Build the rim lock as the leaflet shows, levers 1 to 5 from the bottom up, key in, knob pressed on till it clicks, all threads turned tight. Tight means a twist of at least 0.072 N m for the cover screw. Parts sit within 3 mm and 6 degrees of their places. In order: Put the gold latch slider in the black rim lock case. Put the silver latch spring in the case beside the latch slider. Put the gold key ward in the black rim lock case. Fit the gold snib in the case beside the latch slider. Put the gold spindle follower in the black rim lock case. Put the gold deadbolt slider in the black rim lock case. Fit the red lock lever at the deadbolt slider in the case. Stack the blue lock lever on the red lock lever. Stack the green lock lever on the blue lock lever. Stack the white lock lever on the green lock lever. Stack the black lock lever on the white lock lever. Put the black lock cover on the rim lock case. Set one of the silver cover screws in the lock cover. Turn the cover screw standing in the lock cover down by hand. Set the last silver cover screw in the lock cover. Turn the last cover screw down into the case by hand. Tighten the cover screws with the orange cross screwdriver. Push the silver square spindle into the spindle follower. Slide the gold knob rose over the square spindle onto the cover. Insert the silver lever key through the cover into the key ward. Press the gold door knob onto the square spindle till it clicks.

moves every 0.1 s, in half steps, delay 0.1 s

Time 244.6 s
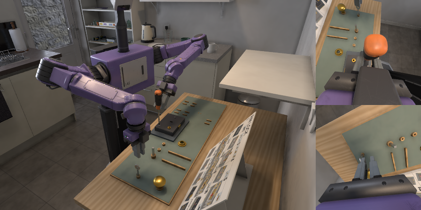C530 R479642398500600500566500575013e403564423 L498629464458573445419499559026e563578565

L499508502501550498500
L499508502499550497500e503550474
L499508502499550497500e500550468
L499508502498550499500
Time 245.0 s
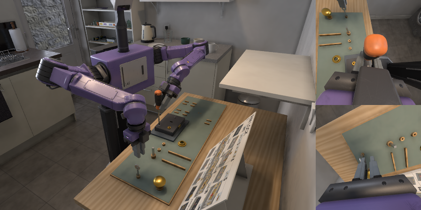C530 R479642397500600500566499575013e403564423 L498629464446573458438499578026e564586562

L499508502498550499500
L499508502498548499500
L499506502498536499500
hold
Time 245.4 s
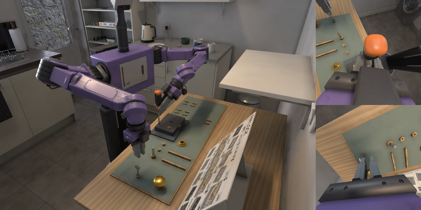C530 R479642398500600500566500575013e403564423 L497629464437572473459499591026e563590557

hold
hold
hold
L498506499501504498500
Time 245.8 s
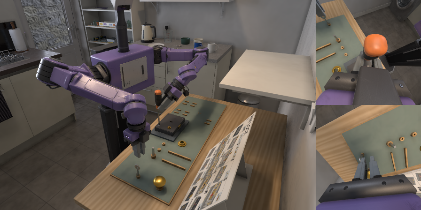C530 R479642398500600500566500575013e403564423 L497629464435572476464499593026e563591556

hold
hold
L503490502501494498500
L511476509501480498500
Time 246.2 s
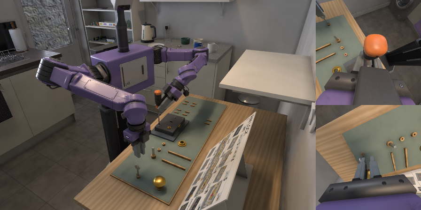C530 R479642398500600500566500575013e403564423 L497629464435572476464499593026e563591556

L537472528501456498500
L566474553501434498500e522464625
L584486572498418499500e517466658
L591490579497412501500e504470665
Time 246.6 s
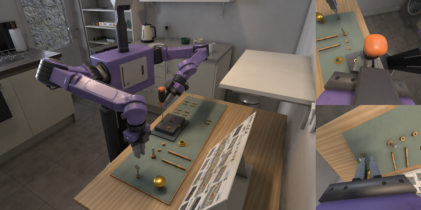C530 R479642397500600501566499575013e403564423 L506626470446573458438500578026e566585572

L584496572499418502500e492474649
L572498561499428502500e485482625
L550508542499448502500e486496582
L531514527500468500500
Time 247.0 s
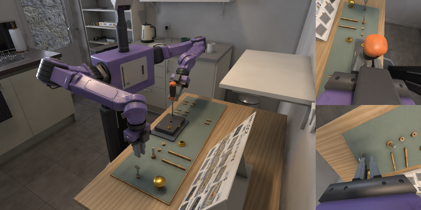C530 R479642398500600500566500575013e403564423 L518626481467572439412500547026e564582593

hold
hold
hold
hold
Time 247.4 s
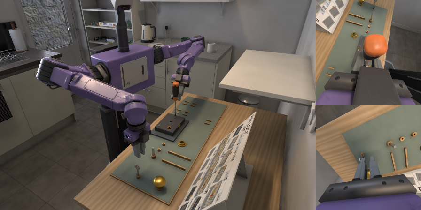C530 R479642397500600500566500575013e403564423 L520627482472573437409500541026e564582596

hold
L500504500
L501506498
L501510498
L501510498
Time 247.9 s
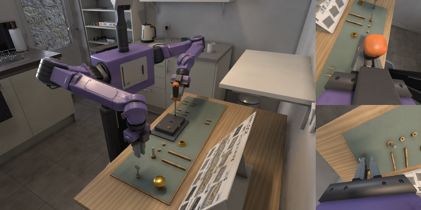C530 R480642398500600500566500575013e403564423 L520628482472573437409500541026e564583595

L500512500
L500512500
hold
hold
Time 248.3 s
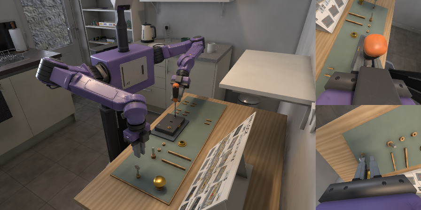C530 R479642398500600500566500575013e403563423 L520629482471572437409500541026e564583595

hold
L501510498503514499500
L500510500501530498500
L500510500501542498500
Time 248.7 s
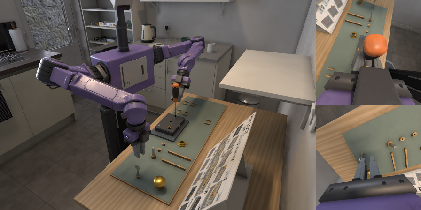C530 R479642398500600500566500575013e403564423 L520629482468572439411499546026e564584595

L500510500500546500500
L500510500501548498500
L500508500501548498500
L498508499501550498500
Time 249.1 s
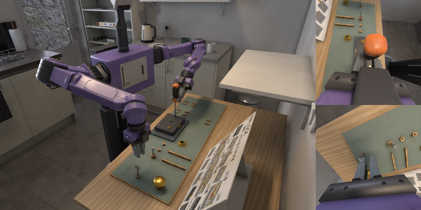C530 R479642398500600500566500575013e403564423 L520629482453572449426499567026e565587592

L497508501501550498500
L499508502498550499500
L499508502498550499500e506518453
L499508502498550499500e505520450
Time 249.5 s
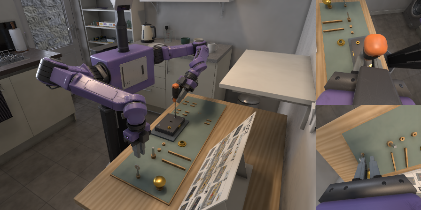C530 R479642398500600500566500575013e403564423 L519629482441572463446499584026e566588585

L499508502499548497500
L499508502499536497500
hold
hold
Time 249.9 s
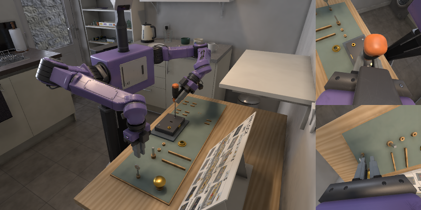C530 R479642398500600500566500575013e403563423 L519629482435572475464499593026e567590579

hold
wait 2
L504492500502496497500
L513476501505490491500
L542466507512482475500
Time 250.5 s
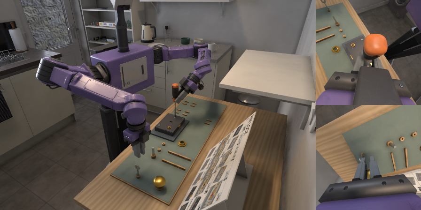C530 R479642398500600500566500575013e403564423 L519629482435572475464500593026e567589579

L575462514521476454500
L593470522527474444500
L605480525532472438500
L608492528538472436500e481432485
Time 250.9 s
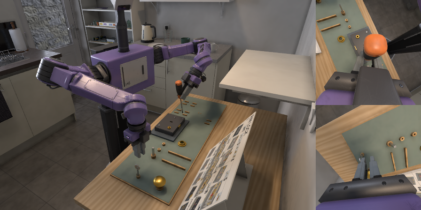C530 R479642398500600500566500575013e403563423 L530624485456587477453499588026e565578580

L608504533541472436500
L603518537542472437500
L597528540546472439500
L586538539547472441500
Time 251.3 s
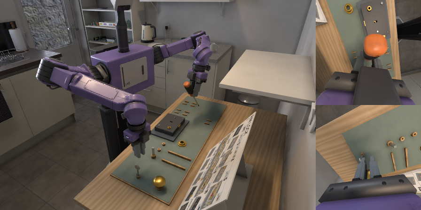C530 R480642398500600500566500575013e403564423 L547625490490599494440499580026e561569576

L574546535550472443500e472458427
L557552525552472444500e465466403
L540554511553472447500e455474376
L512554482552474451500e435488342
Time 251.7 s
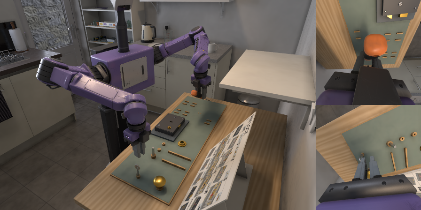C530 R480642398500600500566500575013e403564423 L558633495519596521428499569026e556563562

L489554450549476457500e415508320
L466552421543480464500e401534316
L452548402531486474500e397556332
L443550393520492484500e399576357
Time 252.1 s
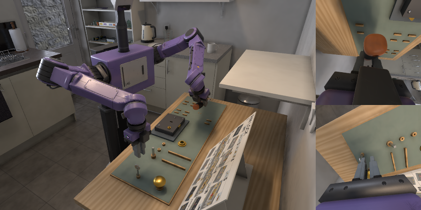C530 R479642397500600500566500575013e403564423 L557641487534580549419499558026e543566534

L442556394513496489500e401592378
L448564409e416598405
L459572426503500495500
L472576452501500498500
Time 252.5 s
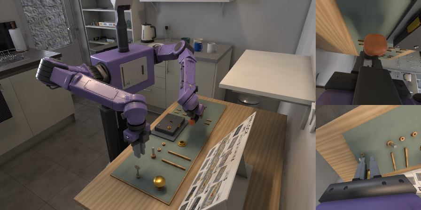C530 R479642397500600500566500575013e403564423 L549650471537573557417500555026e528581517

L484574475
L494562490
L497548496
hold
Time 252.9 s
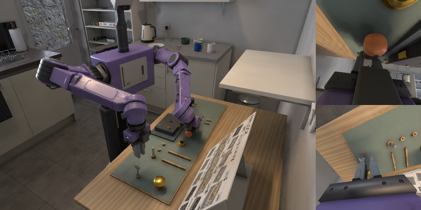C530 R479642397500600500566500575013e403564423 L546661467538573557417500555026e524590514

L497514501
hold
hold
L500500500
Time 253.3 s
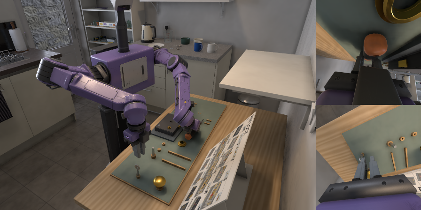C530 R479642397500600500566500575013e403564423 L546663467538573557417500555026e524591513

hold
hold
L500500500500500500511
hold
hold
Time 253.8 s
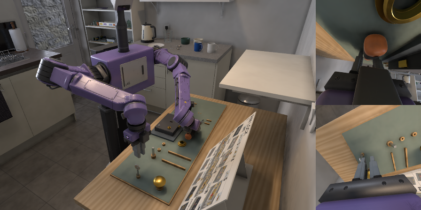C530 R479642398500600500566500575013e403564423 L546663467538573557417500555037e524591513

hold
R503500504 L500496500
R511502518500496500500 L500480500
R522504538500490500507 L500458504
R536508566499480502500e525492500 L501436528493500505500e545420539
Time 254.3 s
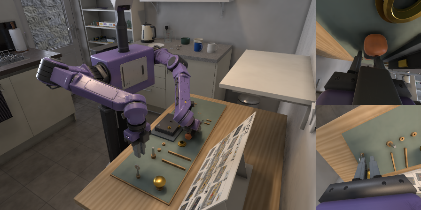C530 R480643399500600500565499576013e404563423 L546662466538573557417500555037e524590514

R548512586499474502500 L497424558482500511500
R552516591500474500500 L497430592471500518500
R549516585500476500500 L493444615463500525500
R533520560 L488458628458500529500e622406678
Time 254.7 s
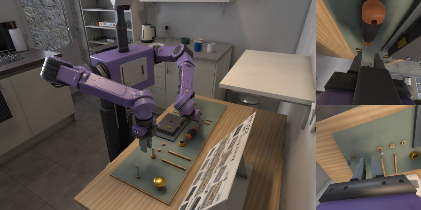C530 R487645411499600500555500584020e411561424 L546652475534580549417501556037e539570528

R519522536501490498500 L483464633457500531500e613436699
R507518516 L482466634457498531500e598464713
L482468634457498531500e579490723
L483468633458498529500e559514730
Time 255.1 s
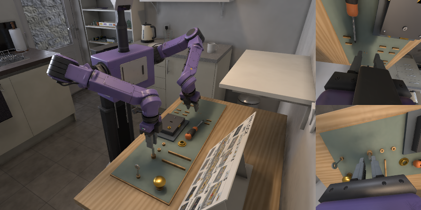C530 R491648417500600500550500587020e413561424 L545646496520594528417501555037e555562560

L485470629461500529500
L487476614465500526500
L488484594469500522500
L489498565480500516500
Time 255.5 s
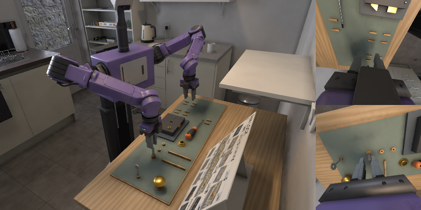C530 R491648417500600500550500587020e413562424 L543641516505600507417501555037e560568594

L493510537
L495514518
L499510506499500502500
hold
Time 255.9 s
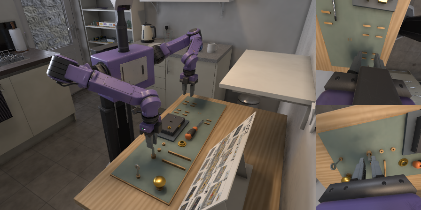C530 R491648417500600500550500587020e413562424 L542642522500600500417500555037e559573603

hold
hold
hold
R503510502
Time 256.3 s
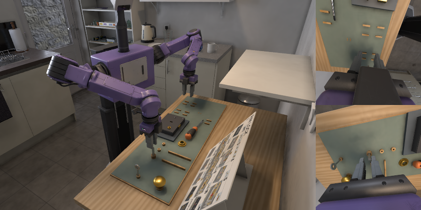C530 R491648417500600500550500587020e413562424 L542642522500600500417500555037e559574604

R507522504
R507536504
R505542503e517518491
R502540501e512520491
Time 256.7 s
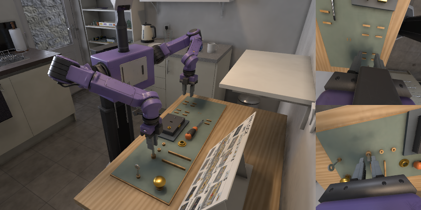C530 R492652418500600500550500587020e415563423 L542642522500600500417500555037e559574604

R500530500
R500518500
R500508500
hold
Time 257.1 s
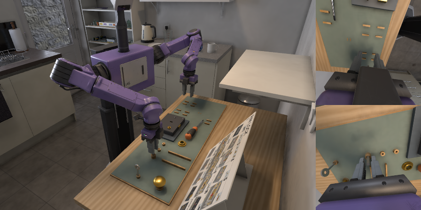C530 R492656418500600501550499587020e416565422 L542642522500600500417500555037e559574604

hold
R500500500499500502480
hold
hold
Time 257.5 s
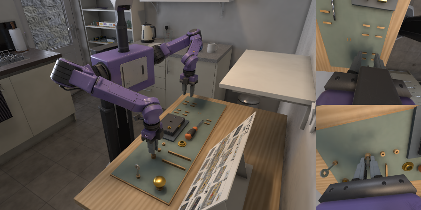C530 R492656418500600500550500587007e417565422 L542642522500600500417500555037e559574604

R500500500
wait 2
R500480500
R502460505
R515442531
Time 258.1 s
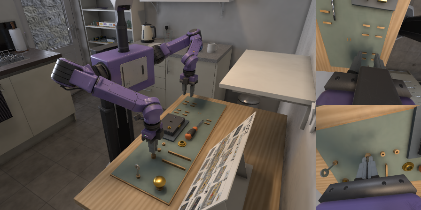C530 R492655418499600500550500587007e416564423 L542642522500600500417500555037e559574604

R529434562500502500500e513464521
R543440595
R551452613500502500500
R555462623
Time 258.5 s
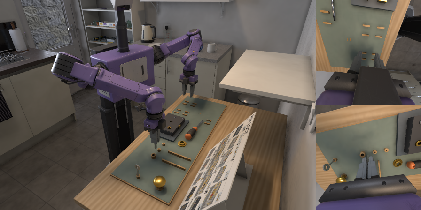C530 R496646427500600500551501586007e420557427 L542642522500600500417500555037e559574603

R556468625e567462540
R556472625e568468543
R553478619e566474542
R545494601e562484537
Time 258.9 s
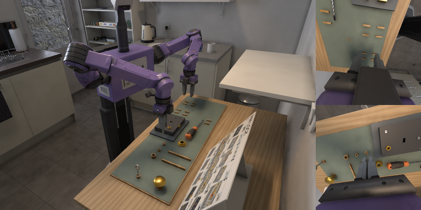C530 R505640447499600499551501586007e431551434 L542642522500600500417500555037e559574603

R535510577e552494529
R521524548501502498500e537504516
R510528524e524508506
R502522508
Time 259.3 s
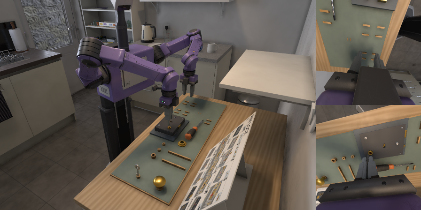C530 R511642459500600499551501586007e439551437 L542642523500600500417500555037e559574603

hold
R500504500
hold
hold
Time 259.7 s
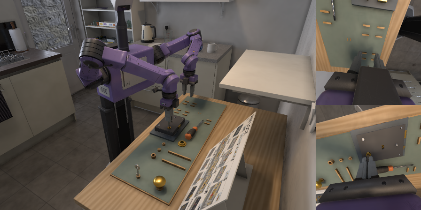C530 R511644459500600500552500586007e439551437 L542642522500600500417500555037e559574604

R500502500500498500500
R500504500
R500508500
R500512500
hold
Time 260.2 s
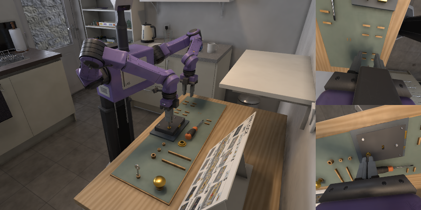C530 R511645459500600500551500586007e440552437 L542642522500600500417500555037e559574604

hold
R500502500
hold
hold
R500514500
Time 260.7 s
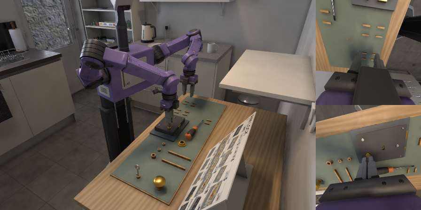C530 R511646459500600500551500586007e440552437 L542642522500600500417500555037e559574604

R500526500
R500534500
R500532500
R500524500
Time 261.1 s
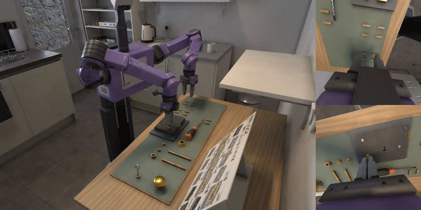C530 R511650459500600500551500586007e442553437 L542642522500600500417500555037e559574604

hold
hold
hold
hold
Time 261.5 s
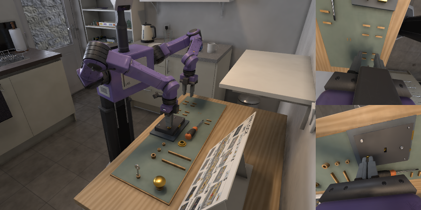C530 R511652459500600500551500586007e442554437 L542642522500600500417500555037e559574604

R500500500500500500512
hold
hold
hold
R498490499
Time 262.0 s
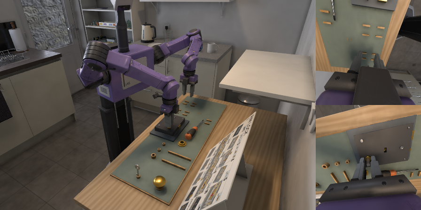C530 R511652459500600500551500586019e443554437 L542642522500600500417500555037e559574604

R498470499
R504446493e479486500
R513422484e477484501
R528438463500498500524
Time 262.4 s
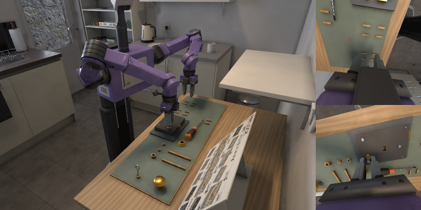C530 R512645458500600500551500586019e440552437 L542642522500600500417500555037e559574604

R545486440
R556538424
R561572420e552566481
R556580424
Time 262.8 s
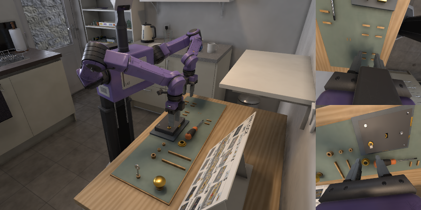C530 R519646448500600500550500587043e444557435 L542642522500600500417500555037e559574604

R544578438
R532566456
R518552476
R509536489
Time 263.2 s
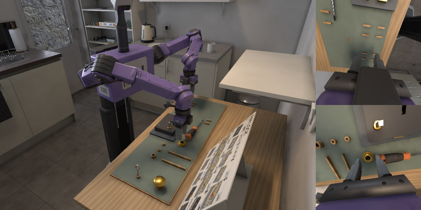C530 R525657440500600500550500587043e450566434 L542642522500600500417500555037e559574604

hold
R500510500500500500500
hold
hold
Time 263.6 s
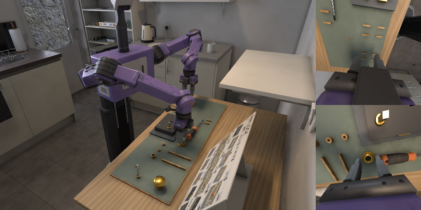C530 R526660440500600500550500587043e451567434 L542642522500600500417500555037e559574604

hold
R500512500
R500522500
R500530500
R501528498
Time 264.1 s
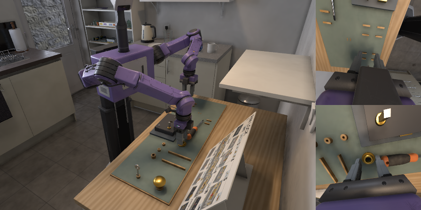C530 R526662440500600500550500587043e452568434 L542642522500600500417500555037e559574604

hold
R500510500
hold
hold
